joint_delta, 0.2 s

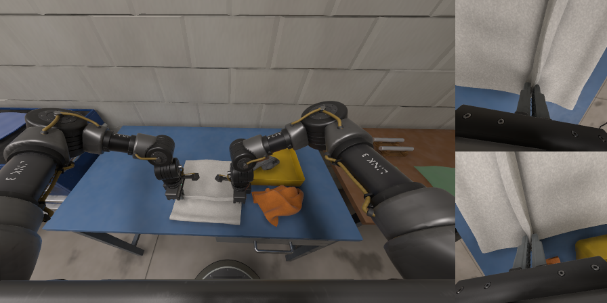R joints 86 3 -117 101 -64 -10 -81, 427 -48 872, 0 0 -100, 100 -5 1, 5. L joints 86 28 -118 110 -63 -13 78, 439 208 873, 0 0 -100, -100 3 0, 4. Torso joints 821. Base. Head 0 48. Camera 129 0 1515, 67 0 -74, 0 -100 0

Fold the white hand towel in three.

R500499499495499503496537 L500499501497501497498538 B500500500
